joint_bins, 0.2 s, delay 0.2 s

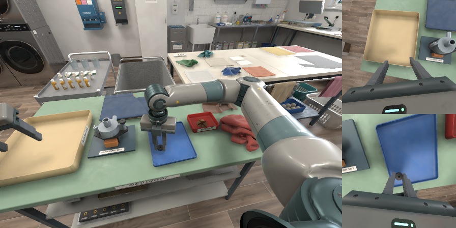R joints 81 39 -83 123 -96 95 116, 496 -157 55, 0 0 -100, -54 -84 0, 25. L joints 87 52 -67 124 -104 101 70, 592 271 210, 40 3 -91, 6 -100 0, 77. Torso joints 687. Base. Head -25 40. Camera 133 -36 562, 69 -33 -64, -43 -90 0

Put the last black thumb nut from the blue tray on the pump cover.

135 117 132 125 117 126 116 1 128 128 128 128 128 128 128 153 128 128 128 128 128 128
